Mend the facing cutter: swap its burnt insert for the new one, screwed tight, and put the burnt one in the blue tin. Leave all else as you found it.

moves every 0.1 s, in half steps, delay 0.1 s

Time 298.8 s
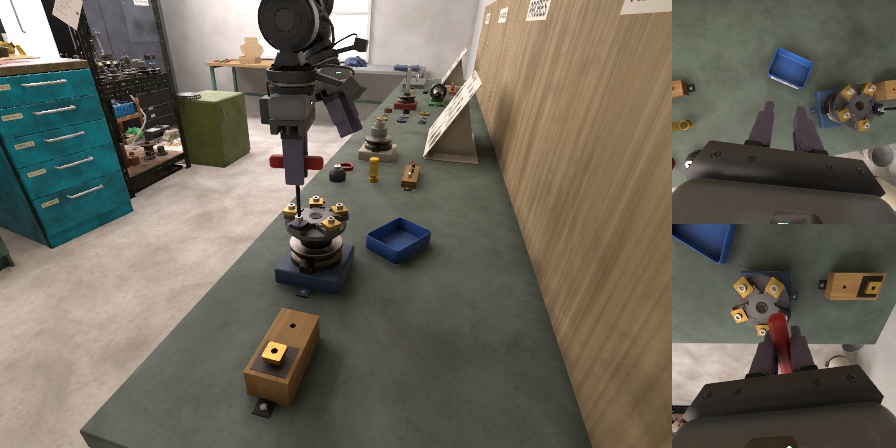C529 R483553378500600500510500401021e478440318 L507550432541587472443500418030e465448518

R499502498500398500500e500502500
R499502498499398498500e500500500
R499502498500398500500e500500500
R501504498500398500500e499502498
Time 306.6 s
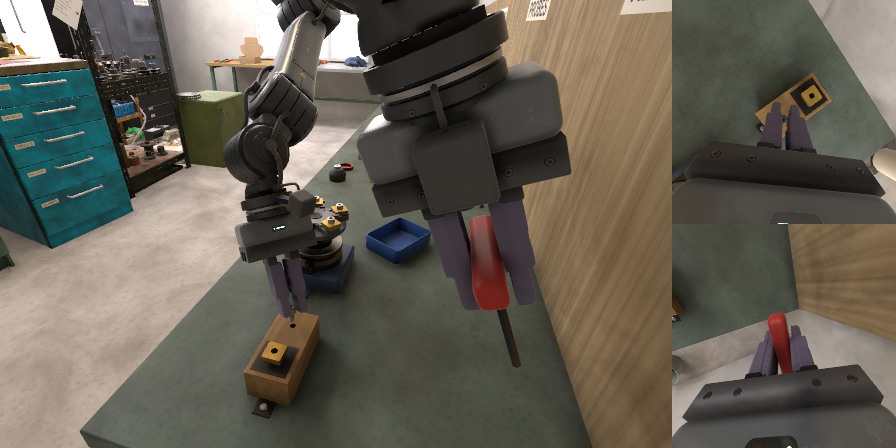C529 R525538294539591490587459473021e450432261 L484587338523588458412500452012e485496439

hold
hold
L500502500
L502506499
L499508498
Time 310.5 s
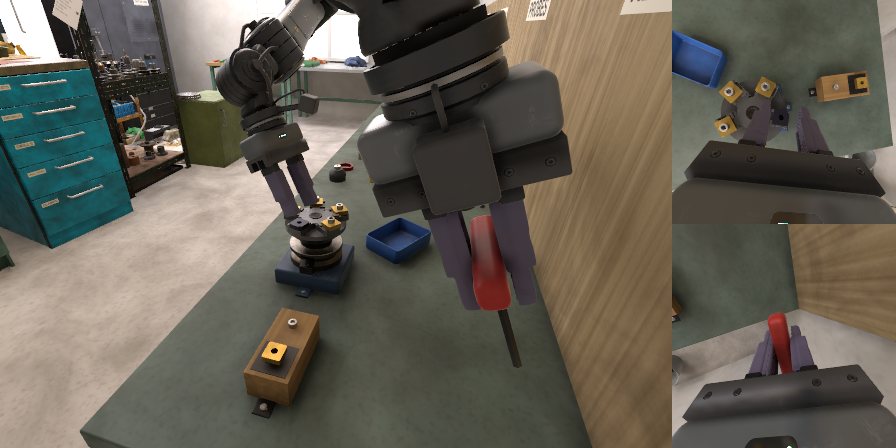C529 R525538294540591490587459473021e450432261 L485566377539588473443500418038e485489474

hold
L499516498
L499530498
L502528499
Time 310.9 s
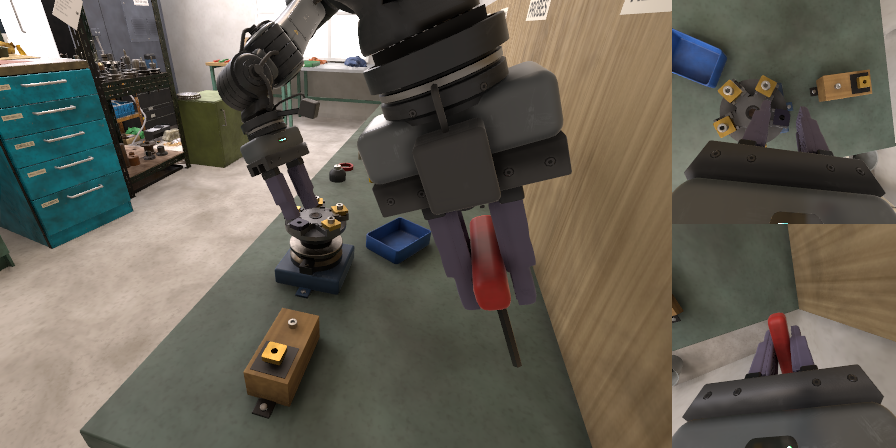C529 R525538294539591490587459473021e450432261 L485569377539588473443500418038e486488472

L502522499
L500514500
hold
hold
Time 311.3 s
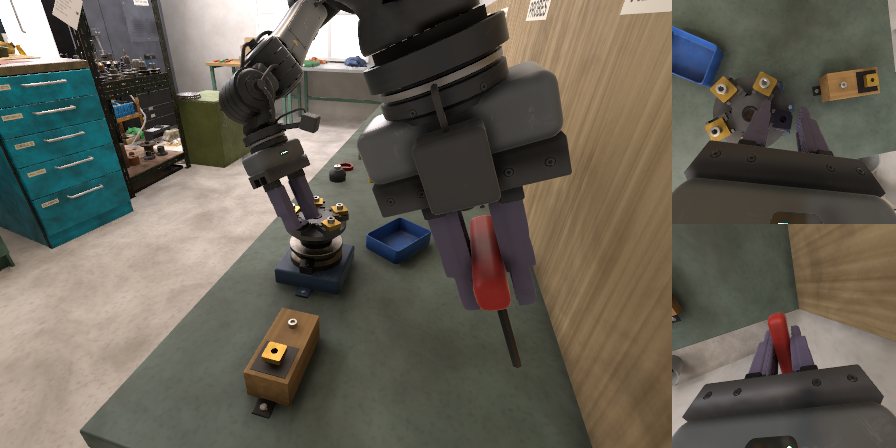C529 R525538294540591490587459473021e450432261 L485573377539588473443500418038e486488471

L500498500500500500462
hold
hold
hold
hold
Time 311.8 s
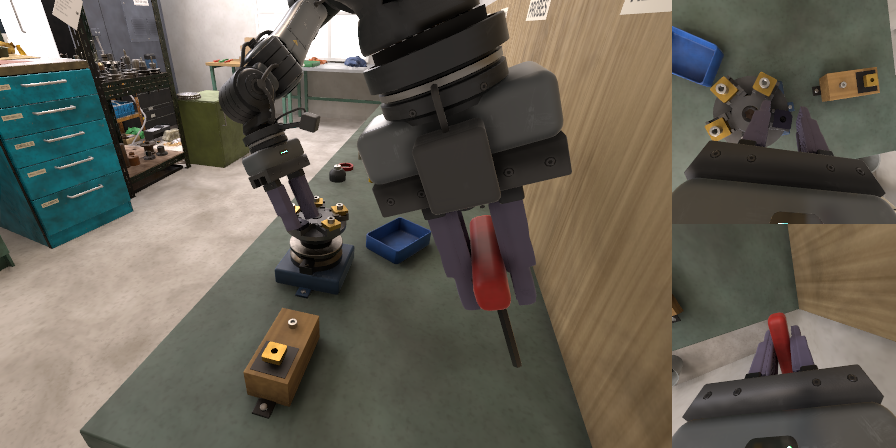C529 R525538294540591490587459473021e450432261 L485573377539588473443500418034e486488471

hold
hold
hold
L502482499
L505466503500498500500
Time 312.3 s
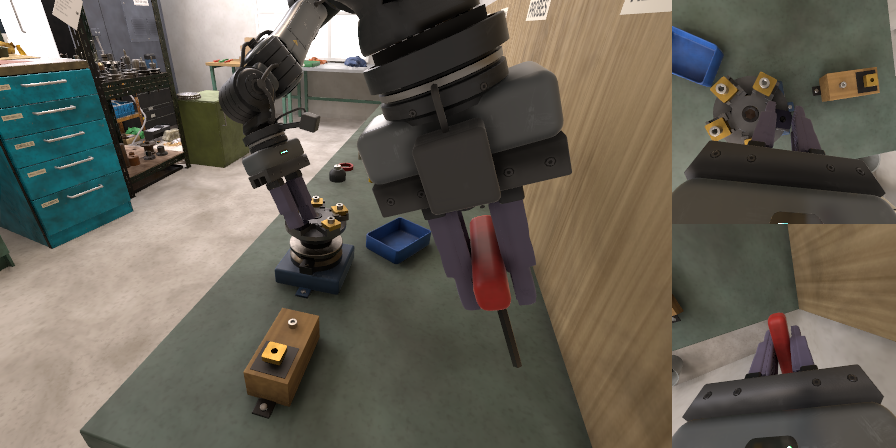C529 R525538293540591490587459473021e450432261 L485572377539588473443500418025e486488471

L518464513500496500500
L534470523501494502500
L556482536501490502500
L572494546500488500500
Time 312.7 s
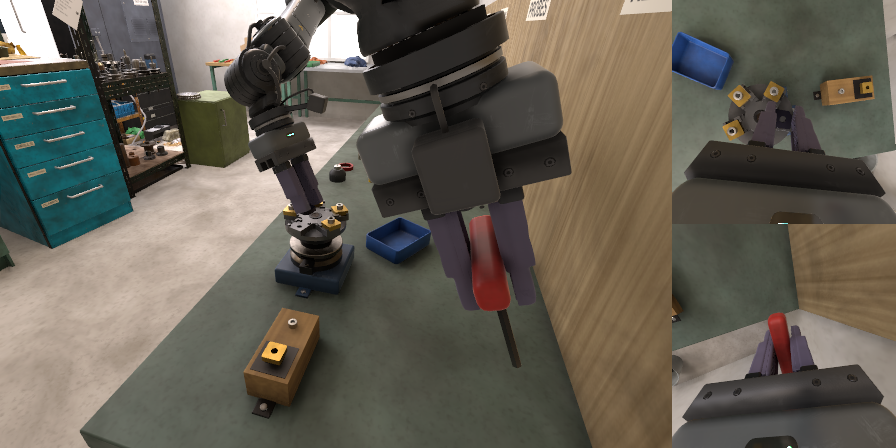C529 R525538294540591490587459473021e450432261 L491565380539588474446500416025e483487478

L582498551502486499500
L587498554502486499500
L587500554500486500500
L587500556500486500500
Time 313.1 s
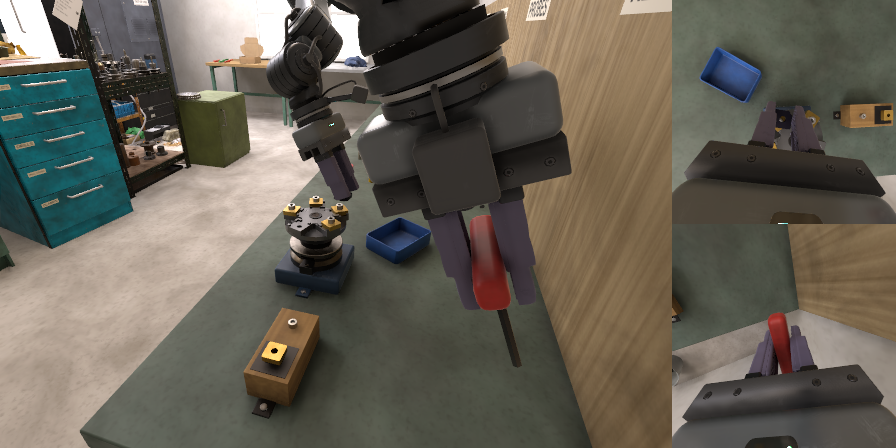C529 R525538293540591490587459473021e450432261 L509565392542588479455500410025e483482485

L585506554499486498500
L579514550499486498500
L569530544500488500500
L559546539500490500500
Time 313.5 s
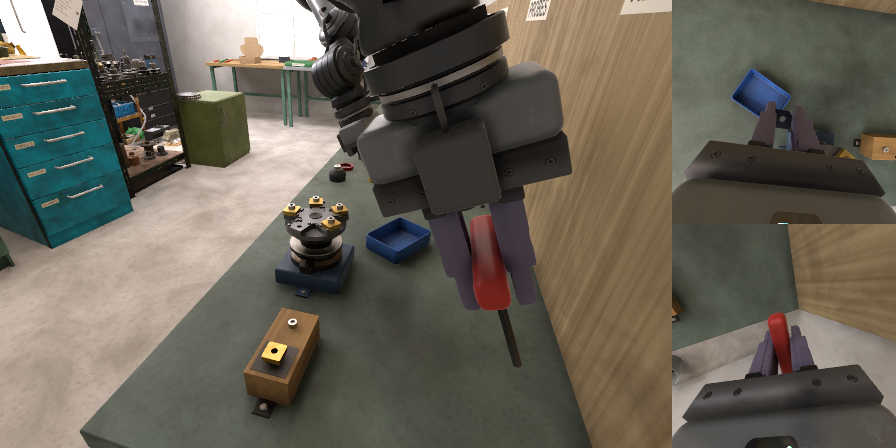C529 R525538294540591490587459473021e450432261 L527567403544588484465500406025e484478488

L541562527499492498500
L525570515
L512566507
L503554503500500500500
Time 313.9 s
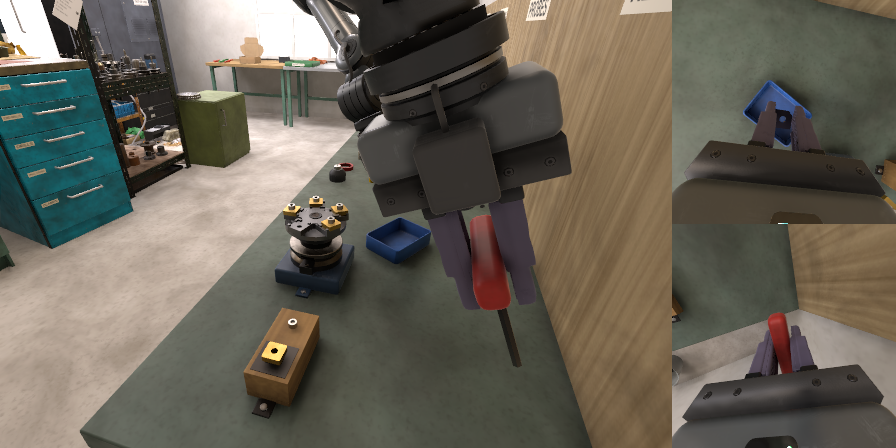C529 R525538294539591490587459473021e450432261 L535581409545588486469500405025e483482484

L498530501
hold
hold
hold
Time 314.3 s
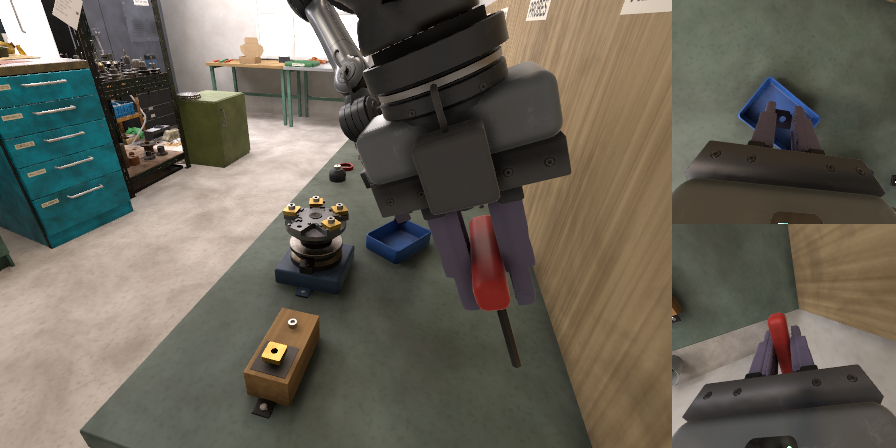C529 R526538294540591490587459473021e450432261 L535586409545588486470500405025e483484483

L501518502
L501538502
L499548498
L499550498
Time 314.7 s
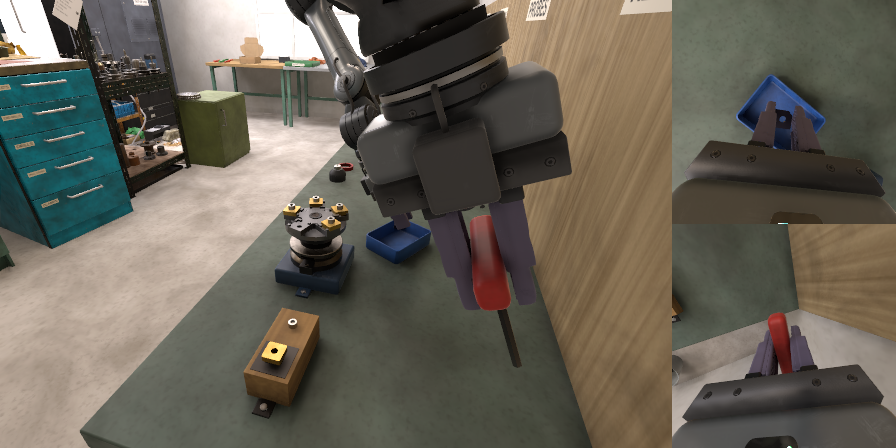C529 R525538294539591490587459473021e450432261 L535593409545588486470500405025e483487480

L500542500
L501532502
L500522500
L498516501500500500511
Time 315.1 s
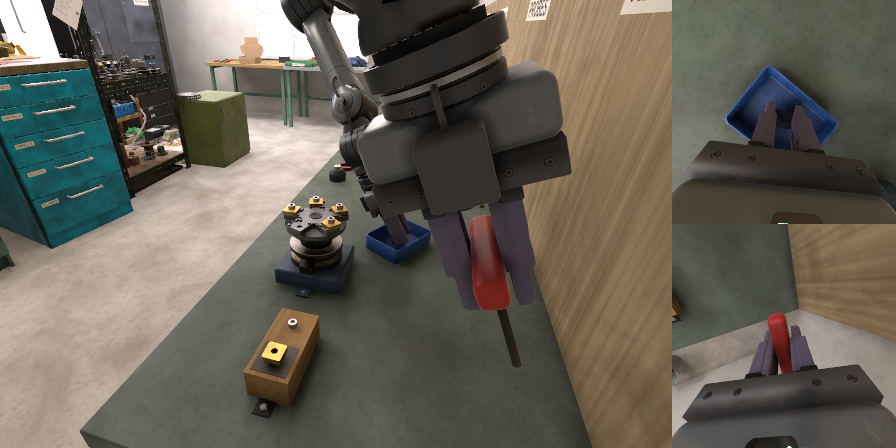C529 R525538294540591490587459473021e450432261 L536601409545588486470500405025e482490476

hold
L500502500
hold
hold
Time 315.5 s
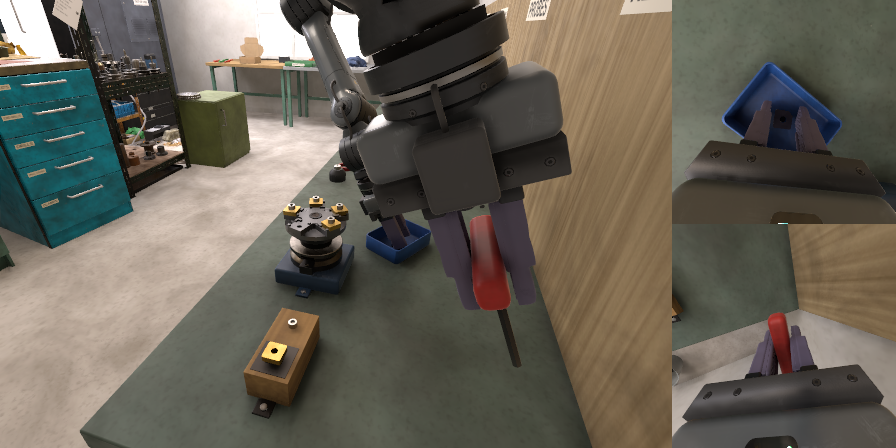C529 R526538294540591490587459473021e450432261 L535602409545588486470500405036e482491475

hold
L500478500
L500454500
L502434501
L499422498
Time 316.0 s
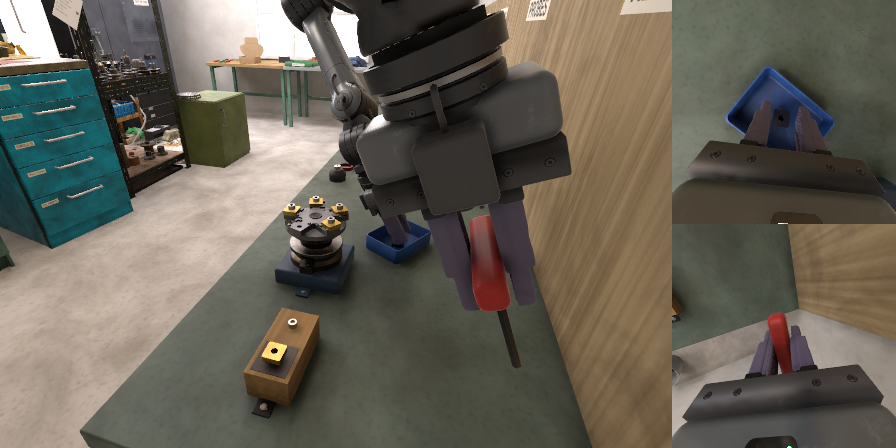C529 R526538294540591490587459473021e450432261 L535595409545588486470500405036e482487480

L495414489
L488416481500498500504
L480422468
L473430456
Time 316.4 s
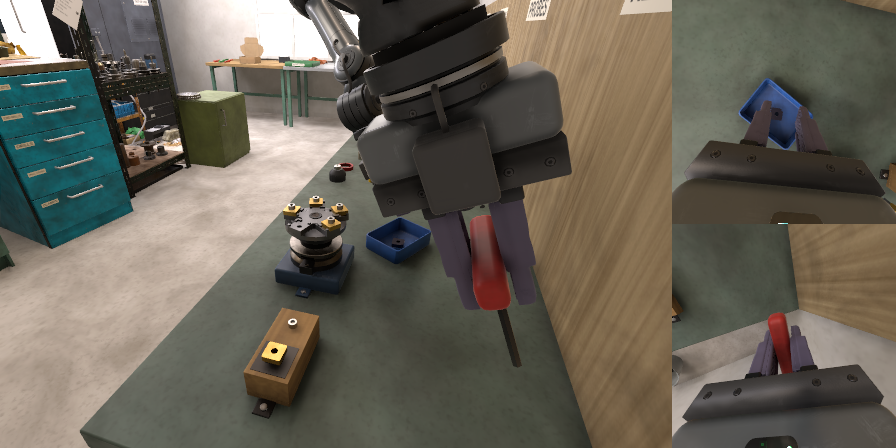C529 R526538294540591490587459473021e450432261 L533577406546588486470500404036e483481486

L464444442
L456458429
L450474421
L446488416
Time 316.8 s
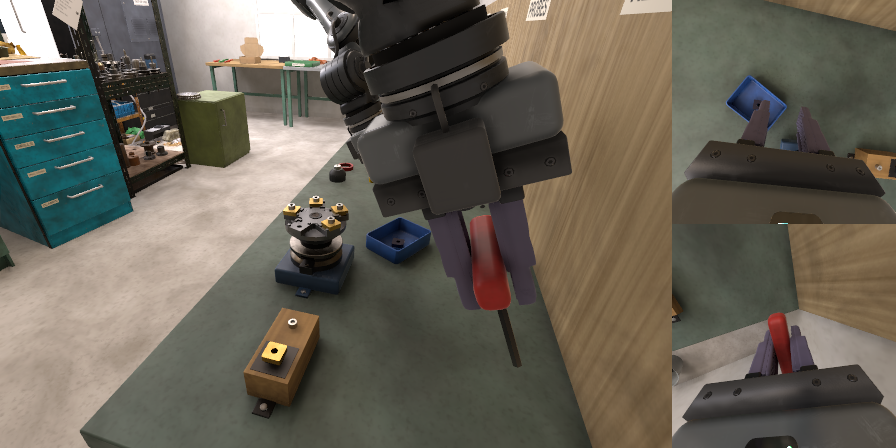C529 R526538294539591490587459473021e450432261 L525565392546588486470500405040e485485478

L446496414
L446500414
L446500414
L446500414
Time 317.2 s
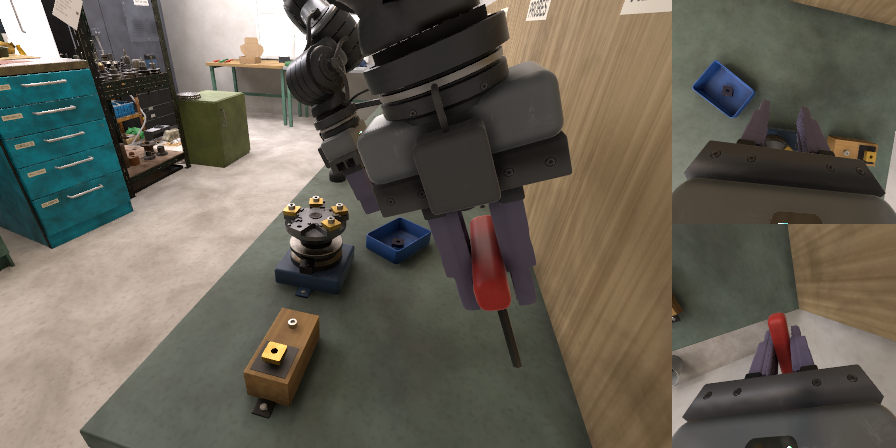C529 R526538294539591490587459473021e450432261 L513564373546588486470500405040e483495462

L444500414499498498500
L444500414
L446500414
L446500414
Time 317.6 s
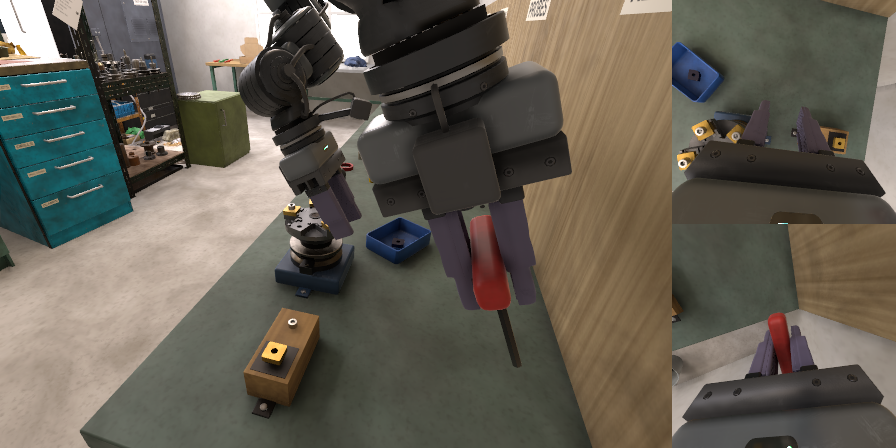C529 R525538294539591490587459473021e450432261 L500564354547587486471500404040e479501444

L444502416
L445506418
L450520423
L456536429
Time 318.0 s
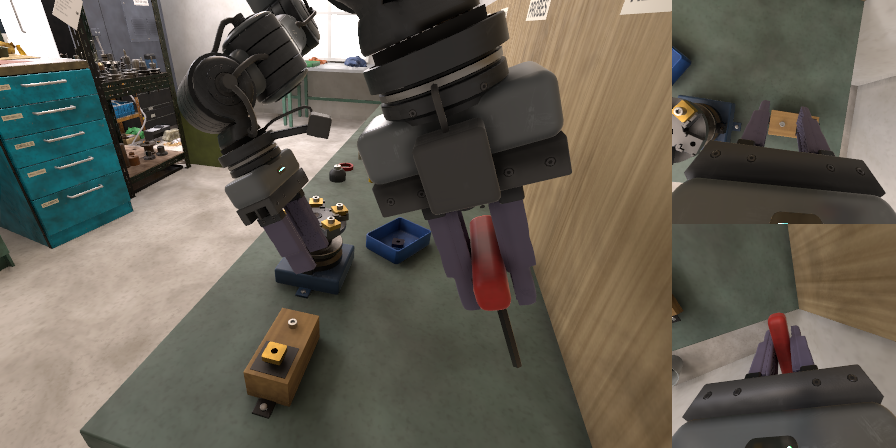C529 R525538294539591490587459473021e450432261 L488565336547587486471500404040e475502425

L466554447
L475566466
L489566482
L496554493
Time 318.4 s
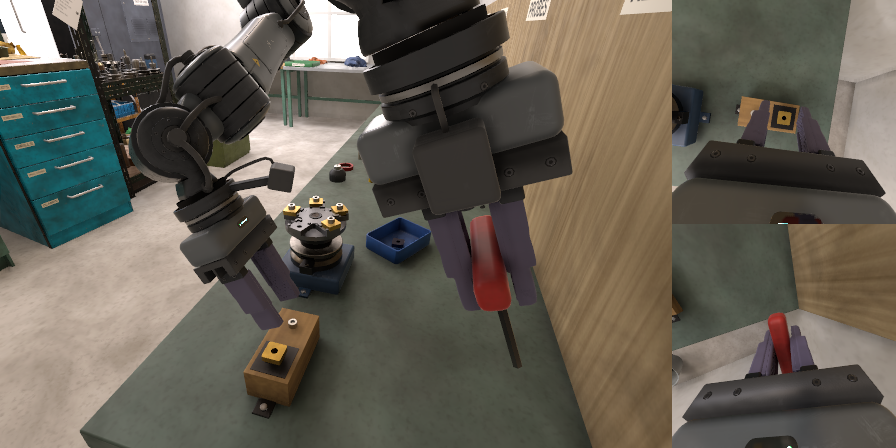C529 R525538294539591490587459473021e450432261 L482578325547587487471501404040e472499413

L499530498
hold
L500500500
hold
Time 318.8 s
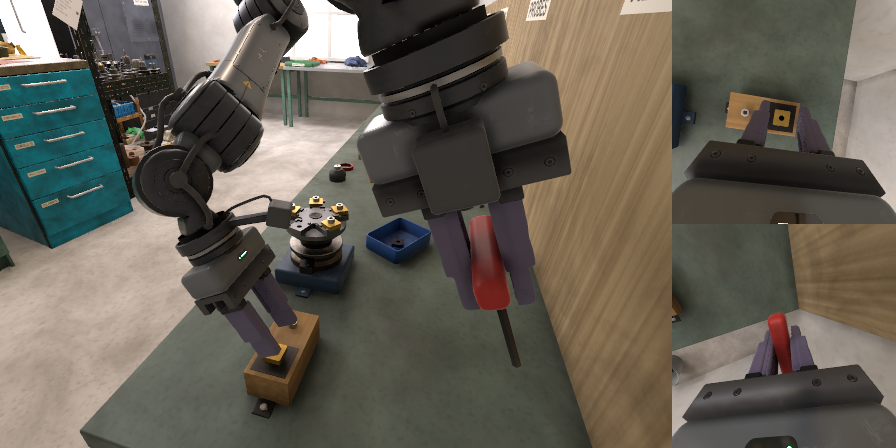C529 R526538294540591490587459473021e450432261 L482584325547587486471500404040e472498411

L500502500500498500500
L500514500
L498528501
L498530501
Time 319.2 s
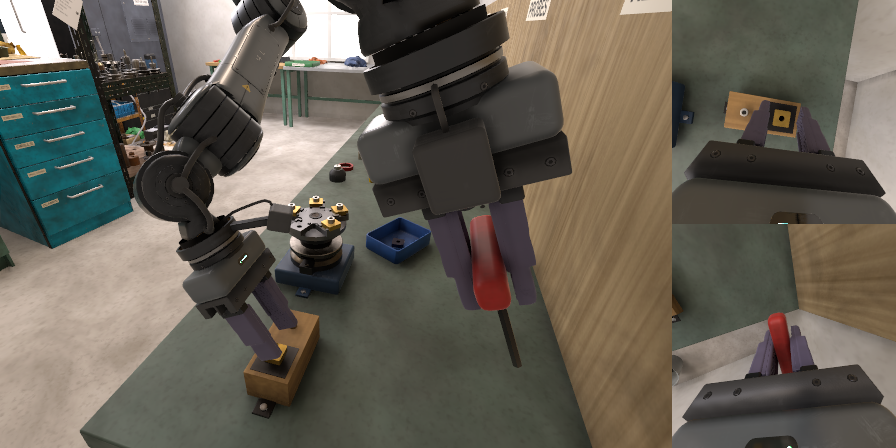C529 R525538293540591490587459473021e450432261 L481587325547587487472500404040e471498410

L500524500
L499512498
L500504500
hold
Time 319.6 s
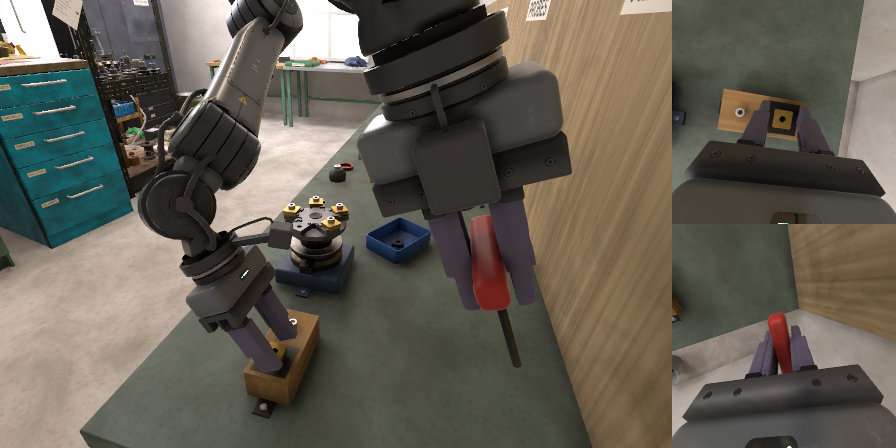C529 R525538294540591490587459473021e450432261 L481590325547587487472500404040e470498408

L501500502500500500460
hold
hold
hold
